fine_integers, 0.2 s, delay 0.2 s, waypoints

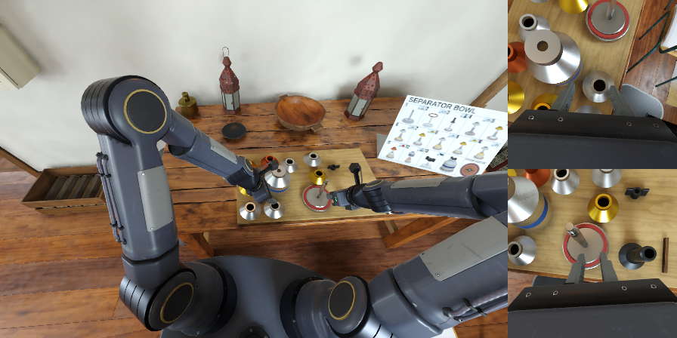R 429 -244 113, 46 20 -86, 36 -93 -2, 25. L 408 -9 113, 21 -46 -86, -91 -41 0, 60. Base. Camera 45 8 754, 59 7 -81, 12 -99 0
42946,-24444,11272,-28734,-5323,-7695,2496,40767,-897,11276,23363,-15206,6369,5958,0,0,0

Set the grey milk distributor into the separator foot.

45642,-32340,12781,-29148,-4524,-7786,4775,39331,-2357,10272,23318,-15198,6370,5958,10,-65,-2
